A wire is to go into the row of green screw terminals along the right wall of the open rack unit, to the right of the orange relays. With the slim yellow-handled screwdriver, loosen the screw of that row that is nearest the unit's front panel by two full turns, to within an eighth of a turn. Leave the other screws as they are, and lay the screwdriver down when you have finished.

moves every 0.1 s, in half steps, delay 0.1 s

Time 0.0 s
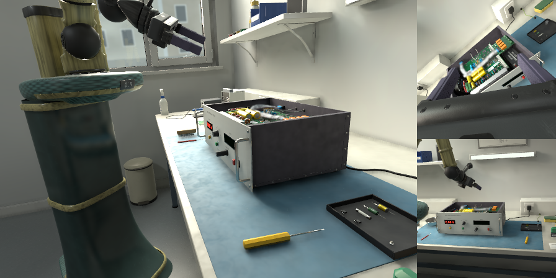C516 R494484420588547506492529405110e424382431

hold
R500504500
R500518500e500518500
R500536500e500536500
R500546500e503546498
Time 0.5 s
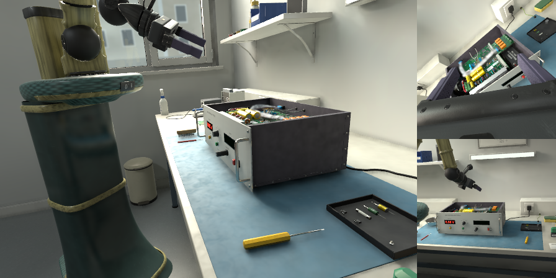C516 R495487420588547506492529405110e425384431

R500548500e505546494
R500546500e504544495
R500540500e500540500
R498534501e495536506
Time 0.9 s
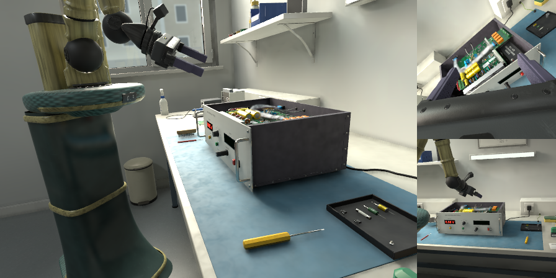C516 R495497420588547506492529405110e426394430

R498522501e489526512
hold
hold
hold
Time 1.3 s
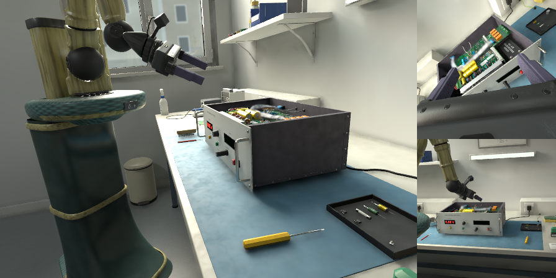C516 R494502420588547506492529405110e424400432

hold
R500500500
R501502494498500501497
R506506484498498504500
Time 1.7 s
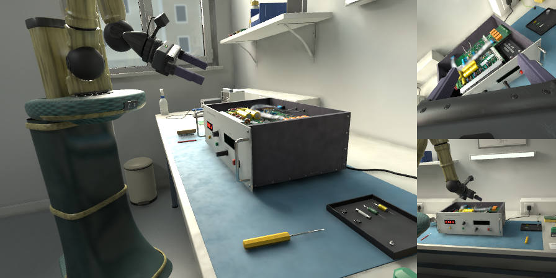C516 R494502420588547506492529405110e424400431

R513512466497494510493
R520520445494492516500
R526526426492490520490
R532532409490488524500
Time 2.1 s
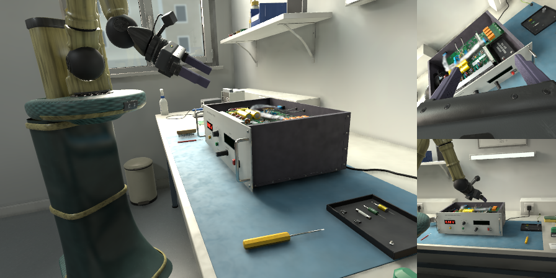C516 R498505410583555509494525403092e425401429

R534536398487486526491
R534536398487486526500
R533536401488486528490
R533536401488486528500
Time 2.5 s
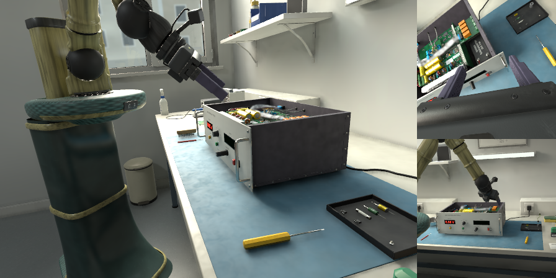C516 R505512391572569511500517401082e431409419

R534536398488488528491
R532534399488488528500
R532532402487486526490
R529530409487488524500
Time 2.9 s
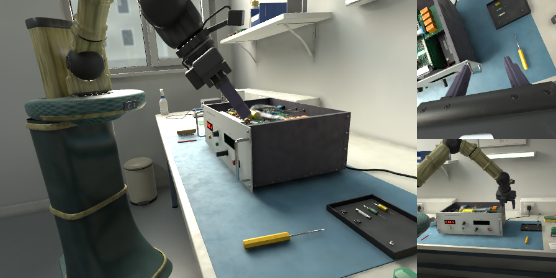C516 R513521366552585511509507401054e446422413

R528530414489488522494
R527534423491490521500
R522540431491492519500
R516548450494494512500
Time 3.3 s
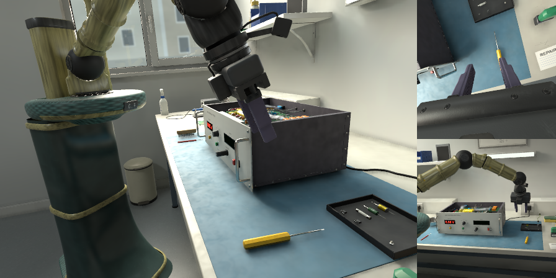C516 R519528350537593508516503401047e458443406

R510556469495496506500
R504562485
R502566496499500498497
R502568499500500500500
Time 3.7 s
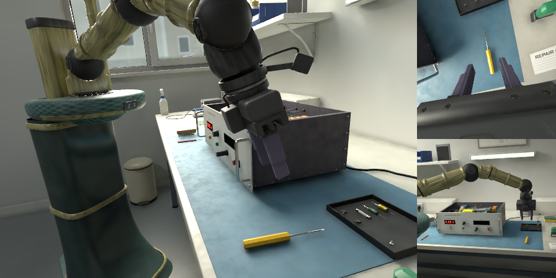C516 R521542342530595506519500402047e461460400

R502568499
R500562500
R500552500
R500538500
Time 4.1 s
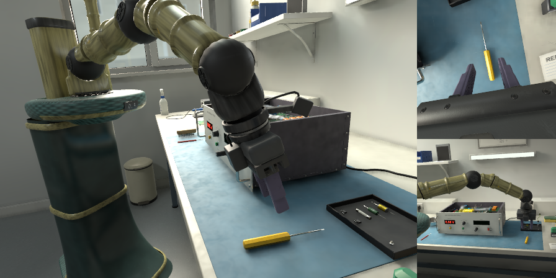C516 R521556342530595506519500402044e462470398

R500524500
R500510500
R498502501
hold
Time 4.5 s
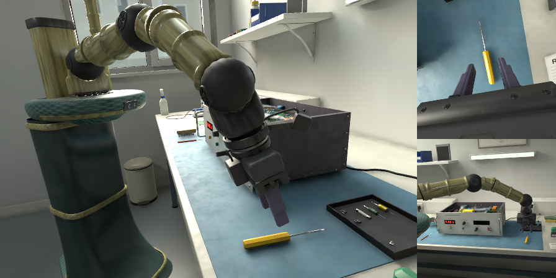C516 R521561342530595506519500402044e462474397

hold
R502504499500500500490
R503512498500500500470
R502522496500502500500
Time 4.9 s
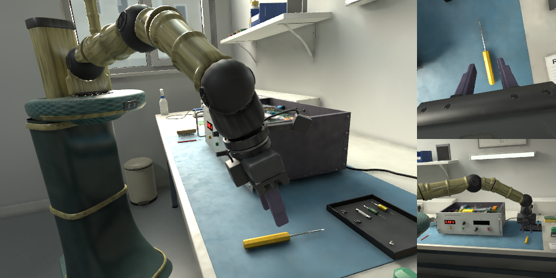C516 R521562342530595506519500402029e462474397

R503526493500502500482
R503526493
R504526495500502500500
R503518498
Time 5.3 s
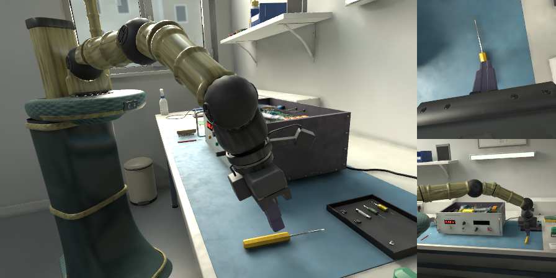C516 R522567340530595506518500402000e462481396

R502510499
hold
hold
R500498500
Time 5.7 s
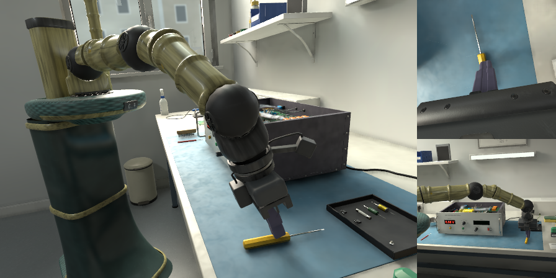C516 R522570340530595506518500402000e462485396

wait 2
R500502500
R500506500
R500510500
R500508500
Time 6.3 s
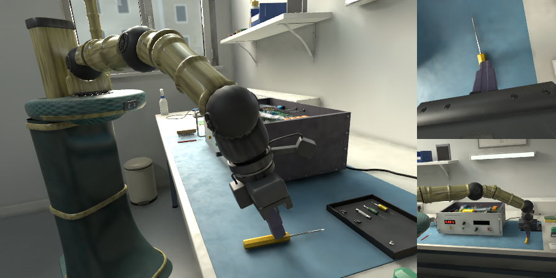C516 R522571340530595506518500402000e462486396

R498508501
R498500501
hold
hold
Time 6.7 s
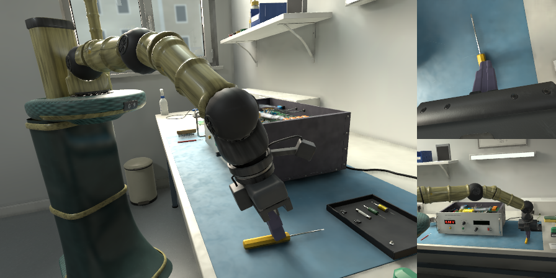C516 R522571340530595506518500402000e461486395

hold
hold
hold
hold
R498502501
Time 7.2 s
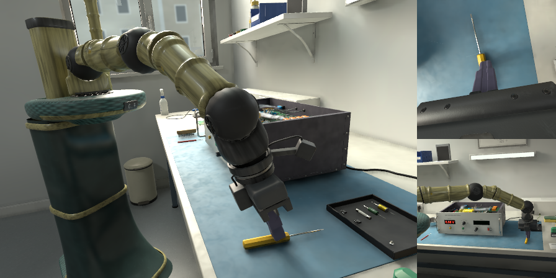C516 R522571340530595506518500402000e461486395

R499502508
R497502517
R497502519
R496502522
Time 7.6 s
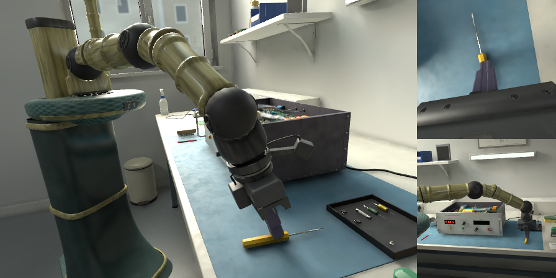C516 R522571342530595505517500402000e462483396

R496502522
R496502522
R497502517
R499502508
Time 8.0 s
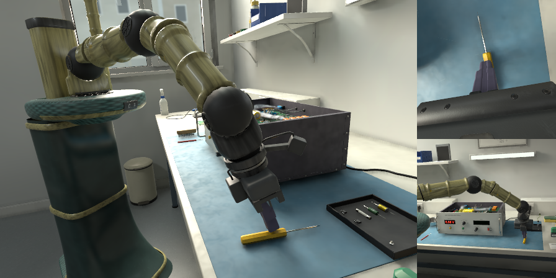C516 R521571346530595505518500402000e464476399

hold
R500502500
hold
hold
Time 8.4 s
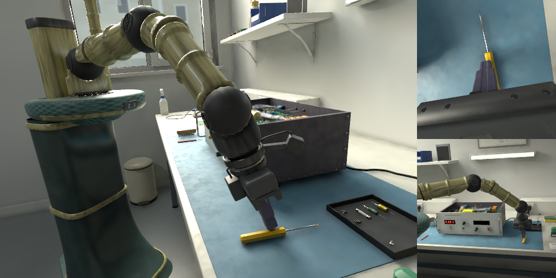C516 R521571347530595505518500402000e464475399

hold
hold
R500500500
hold
R500498500
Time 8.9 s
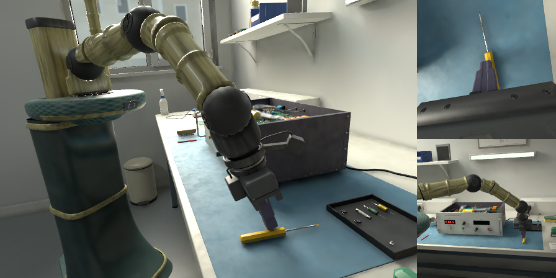C516 R521571347530595505518500402000e464475399

R500494500
R500488500
R502486499
R504488499
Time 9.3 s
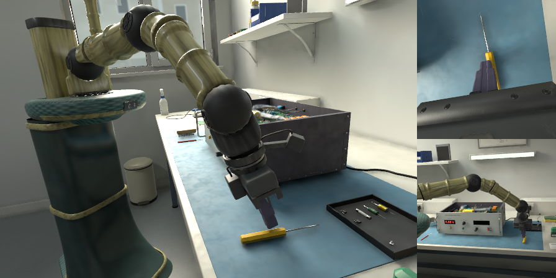C516 R521570347530595506518500402000e464474399

R509494499499500498522
R512498496
R515502497500500500529
R517502496
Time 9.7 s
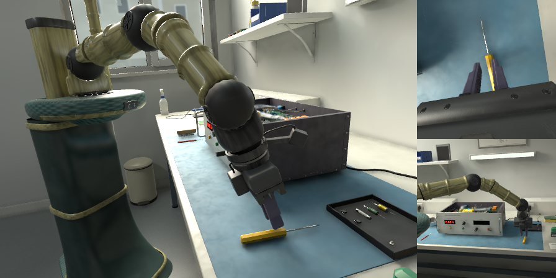C516 R523569347531595505517500402022e465474400

R515502497
R508510497
R502520499
R500518500
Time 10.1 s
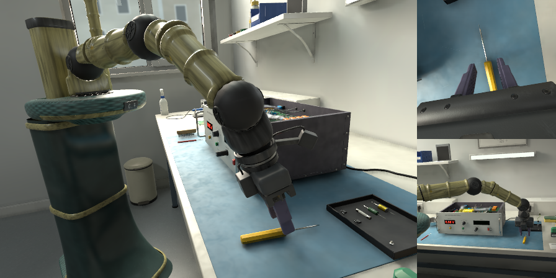C516 R526569346530595505517500402039e465480399

R500514500
hold
hold
hold
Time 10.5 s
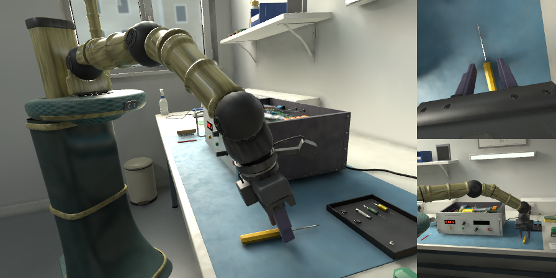C516 R526573346530595505517500402039e465483399

hold
R500504500
R499508498500500500461
R499506498
hold
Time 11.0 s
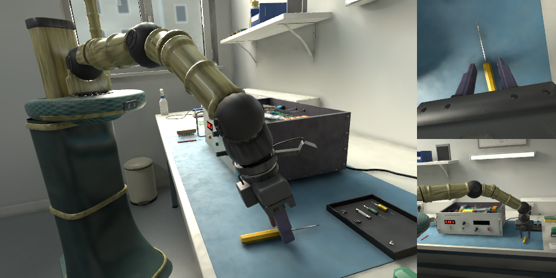C516 R526574346530595505517500402039e465484399

hold
hold
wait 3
R500492500
R500482500
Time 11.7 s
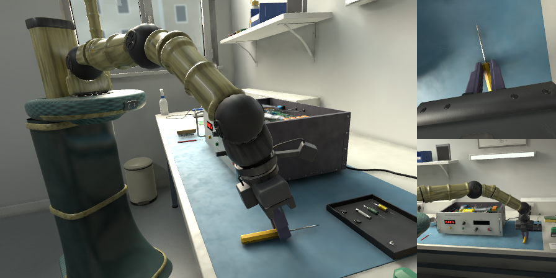C516 R526574346530595505517500402015e465484399

R501462504
R500444507
R503426515
R506414523
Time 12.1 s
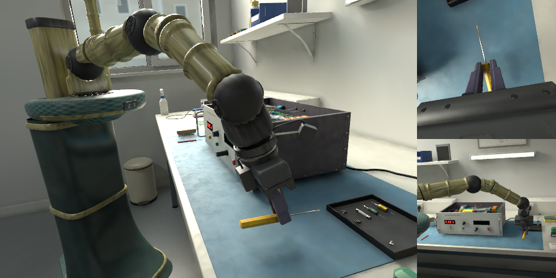C516 R526565347531595505517500402015e465476400

R509404530
R507402534
R508400539
R509402540
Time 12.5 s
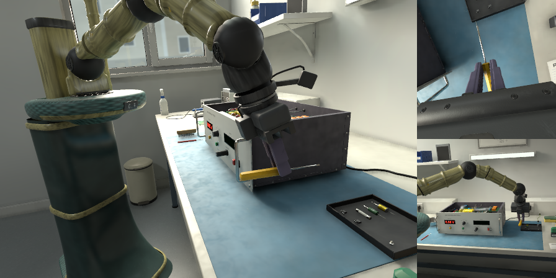C516 R528544354531595505517500402015e466457406

R511412544501502504500
R511426551499502508500
R514446566495504513500
R516464582493506522500
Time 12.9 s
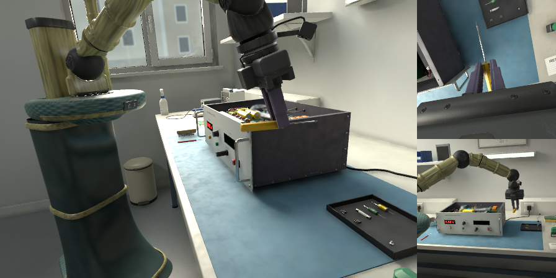C516 R530526364527596504516499401015e466442416

R518478592491506526500
R520486598491508529500
R518488599490508531500
R518488599489508530500
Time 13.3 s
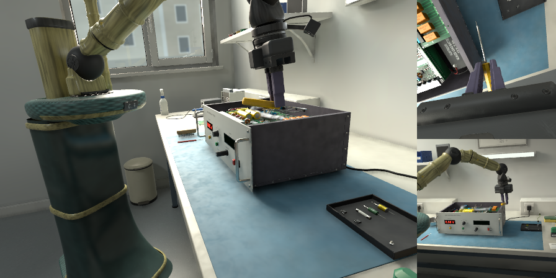C516 R534521385507600496511495401015e473437435

R517488591490508527500
R511490578493506525500
R509494555495504518500
R506496533497504510500
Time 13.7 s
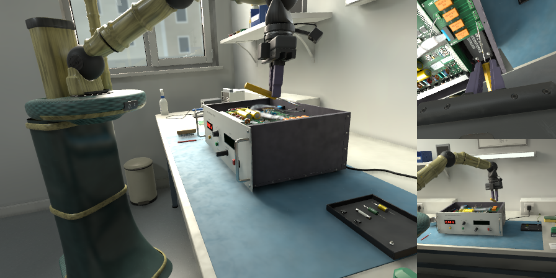C516 R537519402489599489507490401015e480441451

R501498516
hold
hold
hold
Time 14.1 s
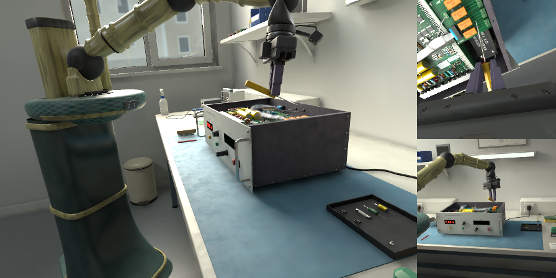C516 R538518407485598488506489401015e481443454

R498500497504500499500
R495502493506502498500
R492508489512506496500
R488512486520508493500
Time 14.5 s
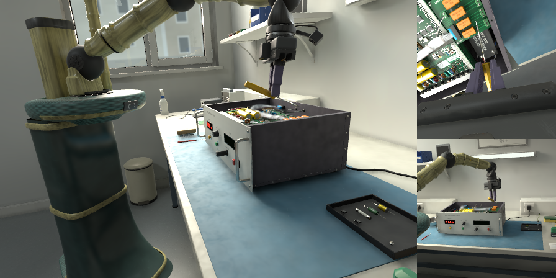C516 R537519406486599492505492400015e481443452

R483516483525510490500
R482518481525510490500
R486520483521508492500
R492520489515506494500
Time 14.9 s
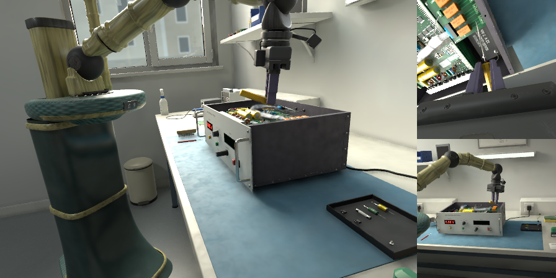C516 R534523402492599510497510401015e478442443

R494518495509504496500
R496516498
R499512498
R500506500
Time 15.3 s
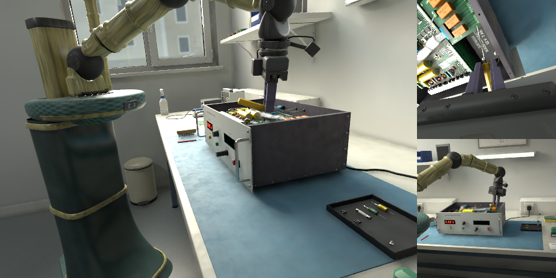C516 R533526401495599516495516401015e478444438

R500502500
hold
hold
R497504502500506500500
R495508503500510500500
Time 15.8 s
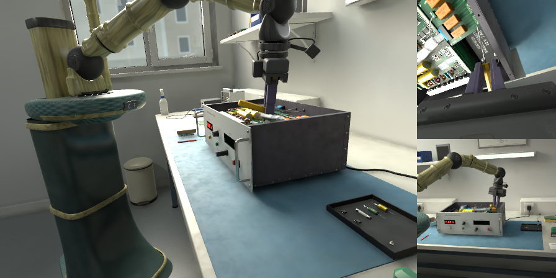C516 R533528401495599516495516401015e478444438

hold
R500500500500502500500
hold
hold
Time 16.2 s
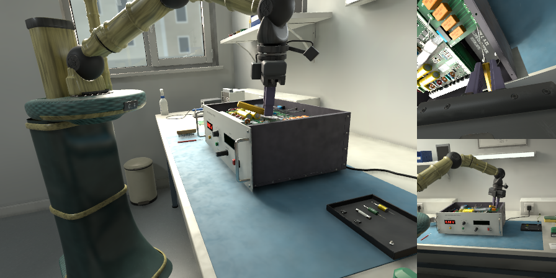C516 R532529401496599516491516402015e478444439

R498504501
R500510503
hold
hold
hold
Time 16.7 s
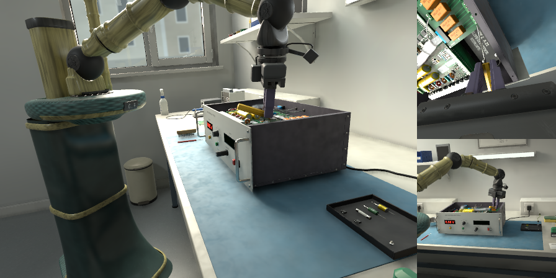C516 R532530401496599516491516402015e478444439

hold
hold
R498502501
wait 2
R500502500
R500500500
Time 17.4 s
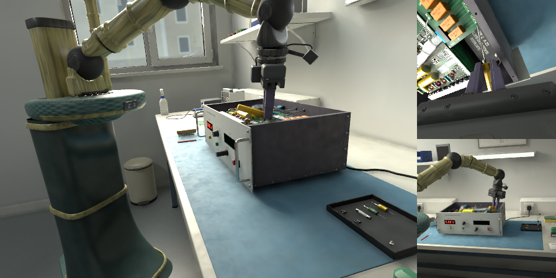C516 R532530402496599516491516402015e478444439

hold
hold
R500502500
hold
hold
R498502501
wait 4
R498502501
R500502503
hold
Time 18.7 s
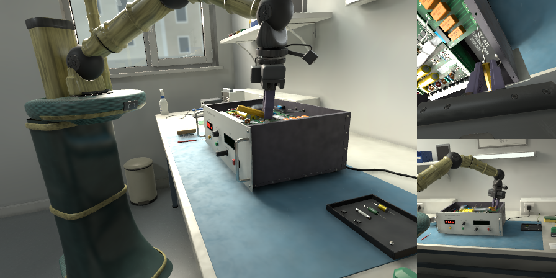C516 R532531402496599516491516402015e478444439

hold
R500502503
hold
hold
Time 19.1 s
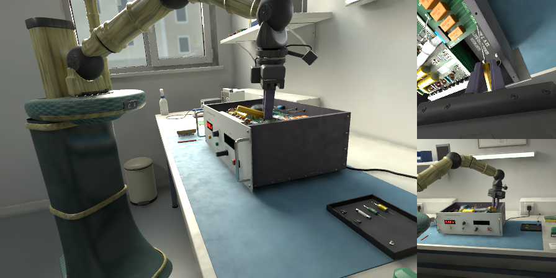C516 R532531402496599516491516402014e478444439

hold
R500500500
hold
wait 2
R500502490500484500500
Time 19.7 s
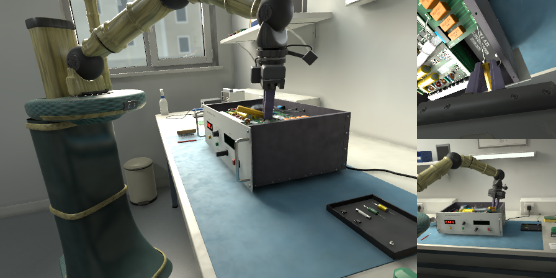C516 R532531402496599516491516402014e478444439

R501502480500470500500
R501500477501464502500
R501500477498464501500
R504500475497462500500
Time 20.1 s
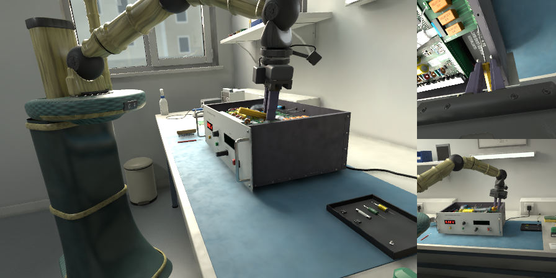C516 R532531398492598516512517402014e479447436

R504500475498464501500
R503500483498478501500
hold
R499500498499506498500
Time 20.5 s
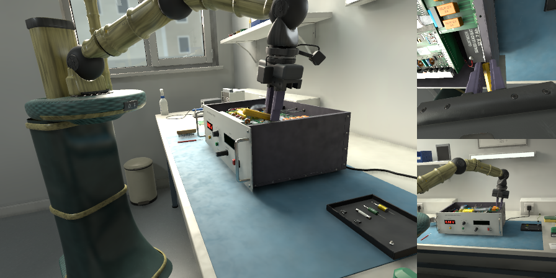C516 R533531395489598515529517406015e479452432

R497500502499514498500
R496494505499516498500
R496490505497512500500
R500488503500506500500
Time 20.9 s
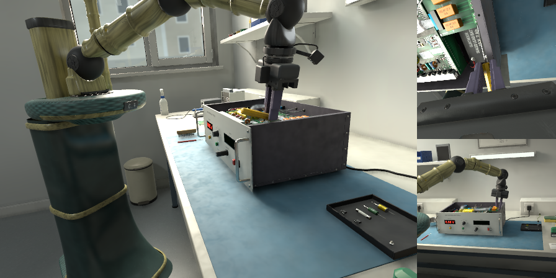C516 R533531396490598515523517404014e479450433

R500490503
R500494500500502500500
hold
hold
